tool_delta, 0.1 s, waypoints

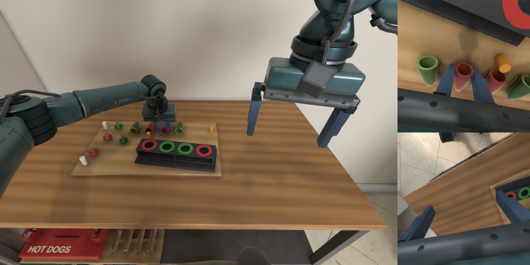R 154 209 244, 0 100 0, -97 0 25, 110. L -137 451 554, 0 97 25, -100 -1 2, 30. Base. Camera 482, 0 65 76, 100 0 0

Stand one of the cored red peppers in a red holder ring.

R499501500 L500498492502505495498 B500499500
